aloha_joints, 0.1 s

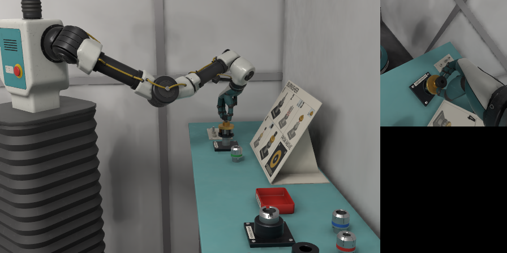R joints 47 33 62 60 -100 -68, 548 -411 130, 0 0 -100, 46 89 0, 32, tips 15 23 124, 24 71 125, 6 70 125, -11 43 56, -22 42 51. Torso joints 430. Base. Camera -884 -1444 578, 73 63 -27, 65 -76 -2
[0.821, 0.578, 1.080, 1.055, -1.754, -1.189, 0.34, 0.015, 0.023, 0.124, 0.024, 0.071, 0.125, 0.006, 0.070, 0.125, -0.011, 0.043, 0.056, -0.022, 0.042, 0.051, 0.430, 0.000, 0.000, 0.000]

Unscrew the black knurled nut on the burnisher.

[0.618, 0.630, 1.379, 1.018, -1.548, -0.716, 0.38, 0.015, 0.022, 0.124, 0.024, 0.073, 0.125, 0.006, 0.073, 0.125, -0.011, 0.042, 0.056, -0.021, 0.041, 0.051, 0.430, 0.000, 0.000, 0.000]
